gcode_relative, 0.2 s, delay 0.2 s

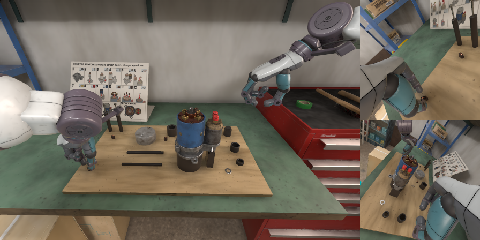R 734 -250 206, 0 -1 -100, 23 97 -1, 7, tips 24 39 134, 26 78 136, 9 54 93. L 623 316 46, 0 0 -100, -42 -91 0, 8, tips 22 -38 153, 23 -78 155, 9 -54 93. Base. Camera 257 2 436, 86 2 -52, 2 -100 0

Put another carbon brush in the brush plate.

T2 G91 G1 X0.1 Y0.0 Z-2.3 A0.0 B0.0 C0.0 S8.1
